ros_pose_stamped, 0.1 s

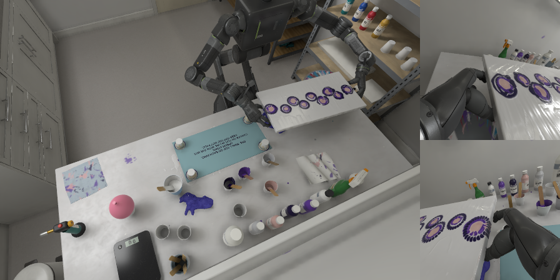R 527 -222 175, 19 80 -57, 98 -22 1, 90, tips 15 -4 125, 24 101 126, 7 101 126, -10 40 66, -22 39 60. L 580 252 175, 1 -82 -57, -100 0 -1, 90, tips 15 4 125, 23 -101 126, 6 -101 126, -10 -40 66, -22 -39 60. Base. Camera 986 -747 1097, -43 18 -89, 40 92 0
right_pose: {position: {x: 0.5272, y: -0.2223, z: 0.1747}, orientation: {x: -0.692, y: -0.555, z: -0.364, w: 0.285}}
right_gripper: {position: 0.0899}
right_thumb: {thumb_x: 0.0155, thumb_y: -0.0037, thumb_z: 0.1248}
right_index: {index_x: 0.0236, index_y: 0.1010, index_z: 0.1256}
right_middle: {middle_x: 0.0066, middle_y: 0.1013, middle_z: 0.1256}
right_ring: {ring_x: -0.0100, ring_y: 0.0405, ring_z: 0.0660}
right_little: {little_x: -0.0215, little_y: 0.0391, little_z: 0.0596}
left_pose: {position: {x: 0.5799, y: 0.2516, z: 0.1748}, orientation: {x: 0.625, y: -0.629, z: 0.330, w: 0.323}}
left_gripper: {position: 0.0904}
left_thumb: {thumb_x: 0.0153, thumb_y: 0.0044, thumb_z: 0.1247}
left_index: {index_x: 0.0234, index_y: -0.1013, index_z: 0.1255}
left_middle: {middle_x: 0.0064, middle_y: -0.1008, middle_z: 0.1256}
left_ring: {ring_x: -0.0101, ring_y: -0.0401, ring_z: 0.0659}
left_little: {little_x: -0.0217, little_y: -0.0390, little_z: 0.0596}
base: {forward: 0.0000, left: 0.0000, turn_left: 0.000}

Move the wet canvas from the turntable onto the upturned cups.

right_pose: {position: {x: 0.5271, y: -0.2222, z: 0.1751}, orientation: {x: -0.692, y: -0.555, z: -0.363, w: 0.284}}
right_thumb: {thumb_x: 0.0171, thumb_y: -0.0039, thumb_z: 0.1249}
right_index: {index_x: 0.0247, index_y: 0.1007, index_z: 0.1253}
right_middle: {middle_x: 0.0065, middle_y: 0.1012, middle_z: 0.1255}
right_ring: {ring_x: -0.0101, ring_y: 0.0408, ring_z: 0.0654}
right_little: {little_x: -0.0209, little_y: 0.0388, little_z: 0.0591}
left_pose: {position: {x: 0.5797, y: 0.2511, z: 0.1753}, orientation: {x: 0.625, y: -0.630, z: 0.330, w: 0.322}}
left_gripper: {position: 0.0892}
left_thumb: {thumb_x: 0.0169, thumb_y: 0.0034, thumb_z: 0.1248}
left_index: {index_x: 0.0240, index_y: -0.1009, index_z: 0.1256}
left_middle: {middle_x: 0.0064, middle_y: -0.1010, middle_z: 0.1255}
left_ring: {ring_x: -0.0101, ring_y: -0.0402, ring_z: 0.0652}
left_little: {little_x: -0.0215, little_y: -0.0390, little_z: 0.0597}
base: {forward: 0.0000, left: -0.0089, turn_left: 0.000}
